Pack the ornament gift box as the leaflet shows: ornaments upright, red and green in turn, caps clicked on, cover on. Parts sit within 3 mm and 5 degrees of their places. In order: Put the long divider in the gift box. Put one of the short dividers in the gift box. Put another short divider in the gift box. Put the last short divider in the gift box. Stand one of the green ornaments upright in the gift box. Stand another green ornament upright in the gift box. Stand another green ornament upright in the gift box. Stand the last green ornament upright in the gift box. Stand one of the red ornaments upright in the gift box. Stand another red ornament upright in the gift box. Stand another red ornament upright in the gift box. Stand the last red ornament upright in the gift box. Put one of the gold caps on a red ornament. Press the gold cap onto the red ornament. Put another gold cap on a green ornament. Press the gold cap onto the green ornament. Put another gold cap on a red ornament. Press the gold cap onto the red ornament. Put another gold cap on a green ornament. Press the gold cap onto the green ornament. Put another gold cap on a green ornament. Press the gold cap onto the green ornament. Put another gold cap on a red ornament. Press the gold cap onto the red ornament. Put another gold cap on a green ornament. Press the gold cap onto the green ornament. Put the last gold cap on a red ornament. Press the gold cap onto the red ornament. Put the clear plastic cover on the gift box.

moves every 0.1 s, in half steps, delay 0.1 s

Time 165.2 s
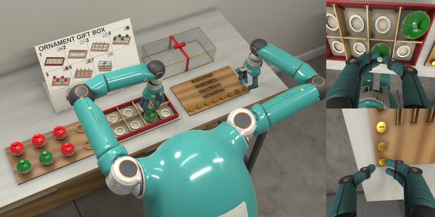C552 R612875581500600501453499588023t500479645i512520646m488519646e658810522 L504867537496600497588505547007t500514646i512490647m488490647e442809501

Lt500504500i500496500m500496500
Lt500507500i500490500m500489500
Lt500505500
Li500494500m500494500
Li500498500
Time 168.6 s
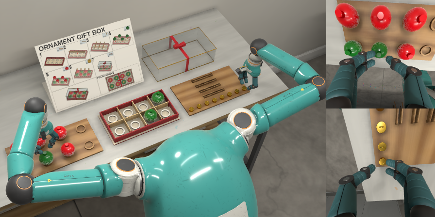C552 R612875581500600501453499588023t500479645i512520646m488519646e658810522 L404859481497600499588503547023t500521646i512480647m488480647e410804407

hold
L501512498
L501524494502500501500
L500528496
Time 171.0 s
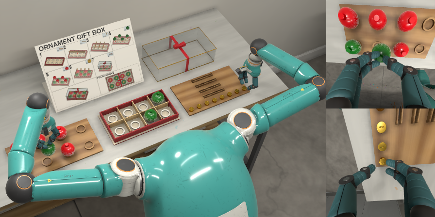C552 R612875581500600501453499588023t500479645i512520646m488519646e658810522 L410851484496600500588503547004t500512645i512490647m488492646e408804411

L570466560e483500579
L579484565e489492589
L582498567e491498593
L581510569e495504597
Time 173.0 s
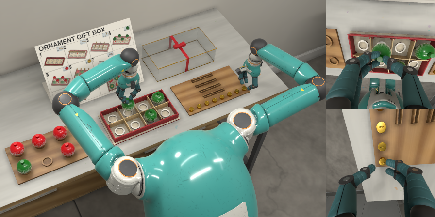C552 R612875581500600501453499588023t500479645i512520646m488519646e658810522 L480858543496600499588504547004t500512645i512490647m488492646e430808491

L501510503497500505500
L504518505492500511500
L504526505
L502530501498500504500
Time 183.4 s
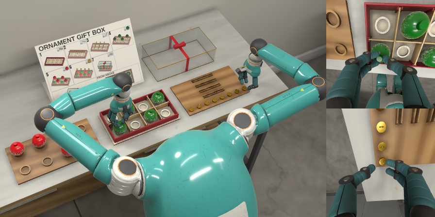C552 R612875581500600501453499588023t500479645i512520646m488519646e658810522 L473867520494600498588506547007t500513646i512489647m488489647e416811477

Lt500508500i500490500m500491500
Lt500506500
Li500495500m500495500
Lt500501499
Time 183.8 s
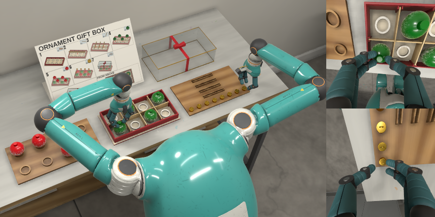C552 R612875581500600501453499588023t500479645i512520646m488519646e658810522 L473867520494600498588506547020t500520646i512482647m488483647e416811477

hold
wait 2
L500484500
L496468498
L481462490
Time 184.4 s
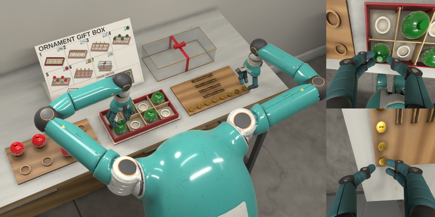C552 R612875582500600501453499588023t500479645i512520646m488519646e658810522 L473865520494600498588506547023t500521645i512480647m488481647e416810476

L458468477
L434478462
L416488450501500498500e458490400
L408494446
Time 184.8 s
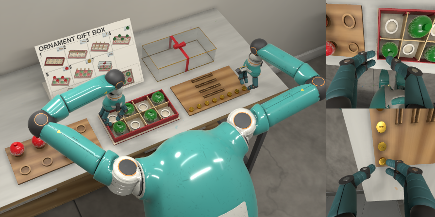C552 R612875582500600501453499588023t500479645i512520646m488519646e658810522 L462859513494600498588506547023t500521645i512480647m488481647e409807461

L407498445501500498500
L408502446
L408502446501500498500
L408504446
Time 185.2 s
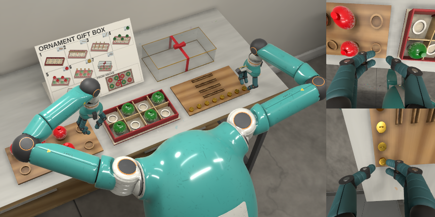C552 R612875581500600501453499588023t500479645i512520646m488519646e658810522 L442859502496600499588504547023t500521645i512480647m488481647e404807436

L413504451
L432502461500500500500
L455500474
L477500488
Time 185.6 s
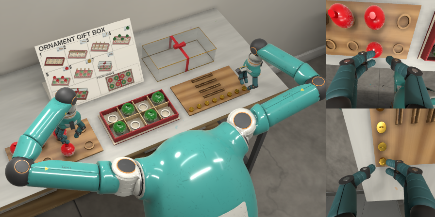C552 R612875581500600501453499588023t500479645i512520646m488519646e658810522 L427859493497600500588503547023t500521645i512480647m488481647e405807422

hold
L500502500500500500500
hold
hold
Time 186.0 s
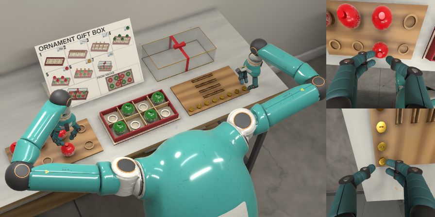C552 R612875582500600501453499588023t500479645i512520646m488519646e658810522 L424859491497600500588503547023t500521645i512480647m488481647e406806419

L501510498
L501522498
L501528498
L501528498t500496500i500505500m500504500
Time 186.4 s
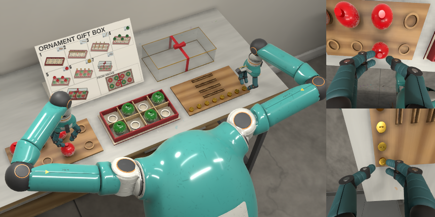C552 R612875581500600501453499588023t500479645i512520646m488519646e658810522 L424863491497600500588503547023t500521645i512480647m488481647e406807419

L500522500i500506500m500505500
L500516500t500496500m500505500
Lt500496500i500506499m500505500
Lt500496500i500506500m500505500
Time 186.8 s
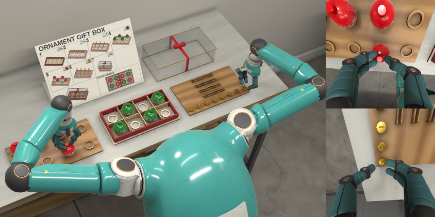C552 R612875581500600501453499588023t500479645i512520646m488519646e658810522 L424867491497600500588503547014t500517645i512485647m488485647e405808419

Lt500496500m500505500
Lt500498500i500506500m500505500
Lt500501500i500507499m500506500
Li500508499m500507500
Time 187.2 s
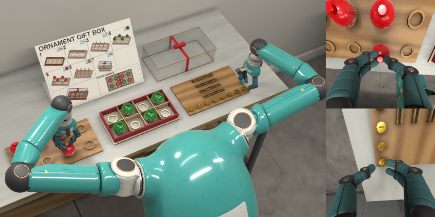C552 R612875581500600501453499588023t500479645i512520646m488519646e658810522 L424866490496600500588504547009t500514646i512487648m488488647e405807419

Li500508499m500507499
Lt500495499i500504498m500504498
Lt500491497i500506497m500505497
Lt500488496i500508496m500507496
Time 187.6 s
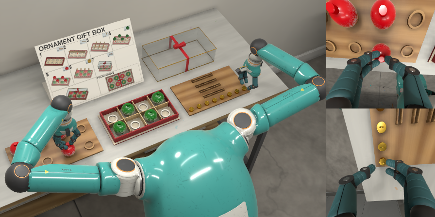C552 R612875581500600501453499588023t500479645i512520646m488519646e658810522 L423866490496600500588504547009t500517646i512491648m488491648e406807419

L504502502i500507497
L504486502i500507497m500507497
L507466504
L523444512
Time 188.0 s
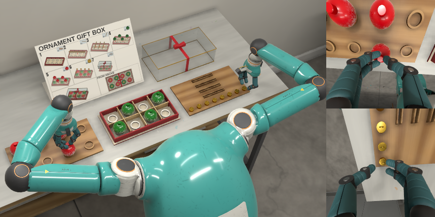C552 R612875581500600501453499588023t500479645i512520646m488519646e658810522 L424865491496600500588503547004t500513645i512492647m488492646e406807419

L543432525e497490548
L565440539e496490575
L581456548e501488596
L591470551
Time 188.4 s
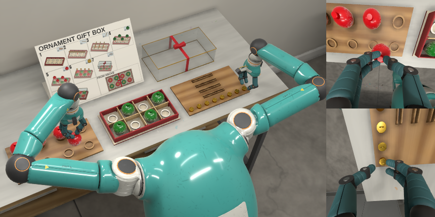C552 R612875581500600501453499588023t500479645i512520646m488519646e658810522 L433853496497600500588503547004t500513645i512492647m488492646e405806429

L595478551
L594486553
L594492553
L596494554500500500500e541486606
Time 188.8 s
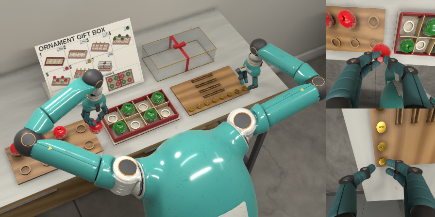C552 R612875581500600501453499588023t500479645i512520646m488519646e658810522 L456847508497600499588503547004t500513645i512492647m488492646e409804458

L596494554e552482603
L596492554e555486596
L594494553e563488590
L594494553
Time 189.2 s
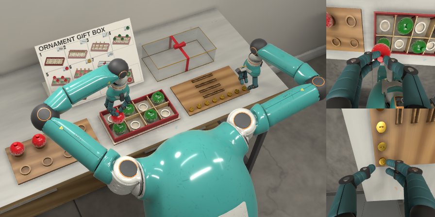C552 R612875582500600501453499588023t500479645i512520646m488519646e658810522 L474846519496600499588504547004t500513645i512492647m488492646e418801475

L596496554
L596498554
L596502554
L594510553
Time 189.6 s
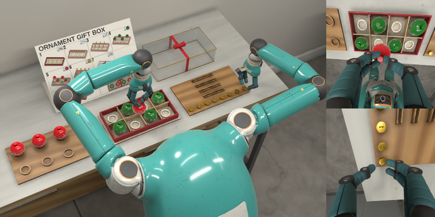C552 R612875581500600501453499588023t500479645i512520646m488519646e658810522 L497845532496600499588504547004t500513645i512492647m488492646e439799496

L591520551
L580538545e577512543
L564550537e560518532
L539550521
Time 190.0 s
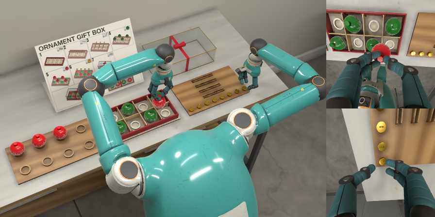C552 R612875582500600501453499588023t500479645i512520646m488519646e658810522 L514850541496600499588504547004t500513645i512492647m488492646e453800504

L518542509
L505524503
hold
hold
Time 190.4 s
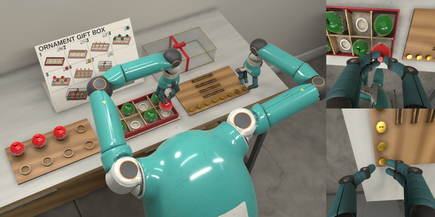C552 R612875581500600501453499588023t500479645i512520646m488519646e658810522 L520858545497600499588503547004t500513645i512492647m488492646e458805507

L498500499
hold
L502506501499500502500
L504514502
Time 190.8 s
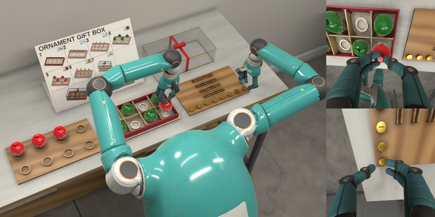C552 R612875581500600501453499588023t500479645i512520646m488519646e658810522 L520859545496600499588504547004t500513645i512492647m488492646e458805507

L502526501
L500532500
L500528500
L500520500
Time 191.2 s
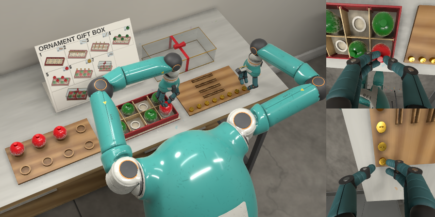C552 R612875581500600501453499588023t500479645i512520646m488519646e658810522 L520864545496600499588504547004t500513645i512492647m488492646e458807508

L500514500
L500510500t500493497i500505498m500505498
Lt500498499i500502499m500502499
Lt500501500i500499500m500499500
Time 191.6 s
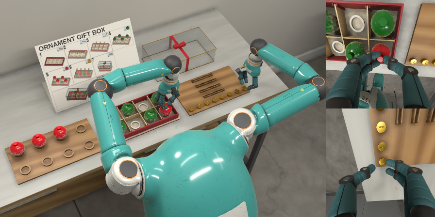C552 R612875581500600501453499588023t500479645i512520646m488519646e658810522 L520867545496600499588504547004t500514645i512492647m488492646e458809508

Lt500502500i500498500m500498500
Lt500503500i500496500m500496500
Lt500504500i500495500m500495500
Lt500507500i500489500m500489500
Lt500504500i500491500m500491500
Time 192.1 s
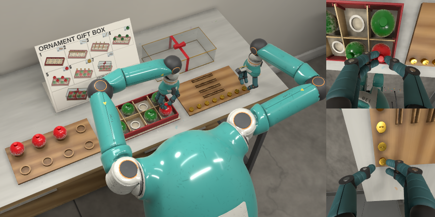C552 R612875581500600501453499588023t500479645i512520646m488519646e658810522 L520867545496600499588504547015t500519646i512486647m488487646e458809509

Lt500502500i500494500m500494500
Li500498500
hold
hold
L500484500
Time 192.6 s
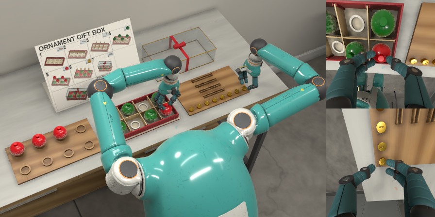C552 R612875581500600501453499588023t500479645i512520646m488519646e658810522 L520867545496600499588504547023t500521646i512481647m488481646e458809509

L496468500
L480462494
L459466487
L430476478
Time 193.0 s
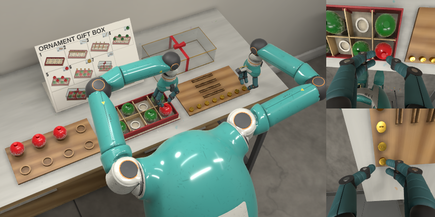C552 R612875582500600501453499588023t500479645i512520646m488519646e658810522 L516860543496600499588504547023t500521646i512481647m488481646e454806506

L409486471
L402494468
L402496468
L401500469e423500441
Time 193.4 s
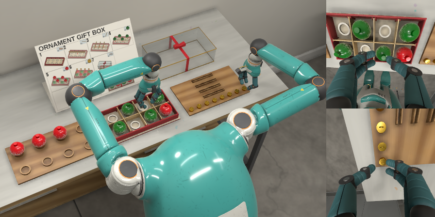C552 R612875581500600501453499588023t500479645i512520646m488519646e658810522 L498858538496600500588504547023t500521646i512481647m488481646e440805499

L401500469e426502435
Re499504502 L400502467e429504433
L399502468e437504428
L401502469498500499500e444506427
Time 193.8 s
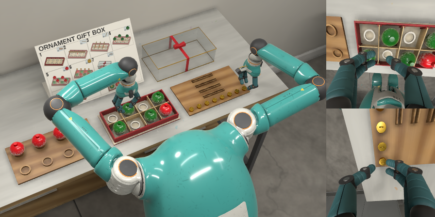C552 R612875582500600501453499588023t500479645i512520646m488519646e658810522 L476858531496600499588504547023t500521646i512481647m488481646e424806485

L401500469e450502423
L402502468e457506424
L402504468e460510422
L401500469e467502421
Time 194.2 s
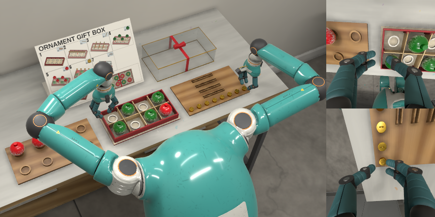C552 R612875582500600501453499588023t500479645i512520646m488519646e658810522 L452858523497600499588503547023t500521646i512481647m488481646e410808464

L401502469
L401500469
L402504468500500500500
L402502470
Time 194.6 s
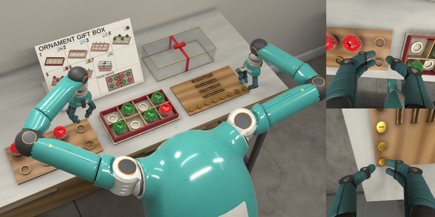C552 R612875582500600501453499588023t500479645i512520646m488519646e658810522 L430859516497600499588503547023t500521646i512481647m488481646e405808447

L407502471
L428500477
L453500486
L478500495
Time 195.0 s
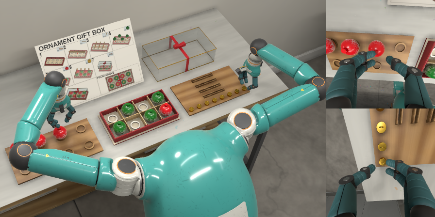C552 R612875581500600501453499588023t500479645i512520646m488519646e658810522 L414859511497600499588503547023t500521646i512481647m488481646e404809438

L492500498
hold
hold
L501514498
L502526496
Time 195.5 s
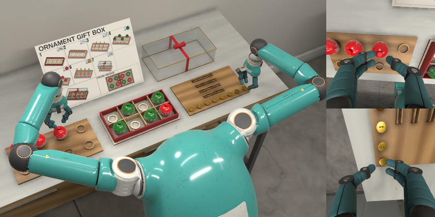C552 R612875581500600501453499588023t500479645i512520646m488519646e658810522 L413859511497600499588503547023t500521646i512481647m488481646e404809438

L502530496
L500528500t500495500i500504500m500504500
L500522500i500505500
L500514500t500495500i500505500m500504500
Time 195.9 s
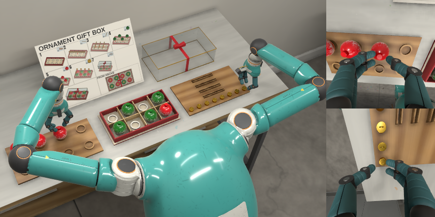C552 R612875581500600501453499588023t500479645i512520646m488519646e658810522 L413866510497600499588504547020t500519646i512482647m488482646e403811437

L500506500t500495500i500505500m500504500
Lt500495500i500505500m500504500
Lt500495500i500505500m500504500
Lt500495500i500506500m500505500
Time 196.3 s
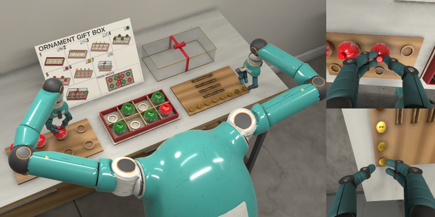C552 R612875581500600501453499588023t500479645i512520646m488519646e658810522 L413867510496600499588504547011t500514646i512486647m488486646e403811437

L502502501t500500499i500507499
Lt500500499i500508499m500505500
Li500509498m500501500
Lm500499500
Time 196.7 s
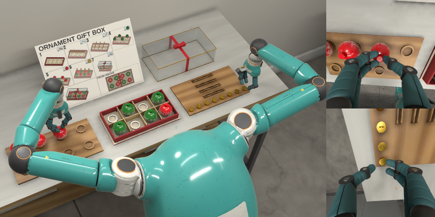C552 R612875581500600501453499588023t500479645i512520646m488519646e658810522 L413866510496600499588504547008t500514646i512487648m488490647e403811437

Lt500496499i500505498m500502499
Lt500493497i500507497m500505498
L502502501t500490496i500510496m500507497
L504490502
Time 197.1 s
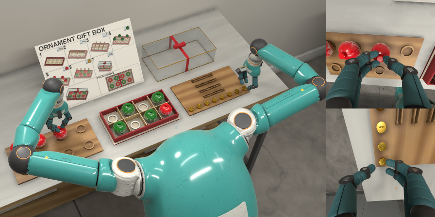C552 R612875581500600501453499588023t500479645i512520646m488519646e658810522 L413866510496600499588504547006t500513645i512488648m488492646e403811437

L511474506i500510496m500506498e503486506
L532462517t500493497i500507497m500505498
L557460528
L577462539
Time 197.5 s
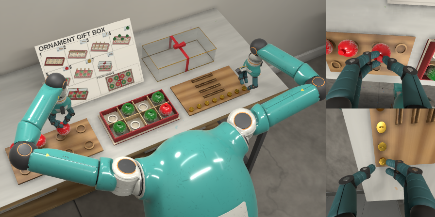C552 R612875581500600501453499588023t500479645i512520646m488519646e658810522 L420859514497600499588503547004t500512645i512489647m488492646e404809442

L586466544
L589470545t500494498i500506498m500503499
L590474544e525488577
L590476544e531484578
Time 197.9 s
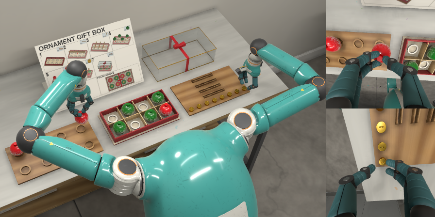C552 R612875582500600501453499588023t500479645i512520646m488519646e658810522 L439853523497600499588503547004t500512645i512489647m488492646e408807458

L591478546e537482579
L591478546
L591478546
L591478546
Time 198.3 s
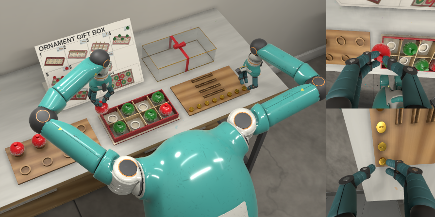C552 R612875582500600501453499588023t500479645i512520646m488519646e658810522 L456848532497600499588503547004t500512645i512489647m488492646e415804471

L592480545
L592484545
L591492546
L591506546e571488558
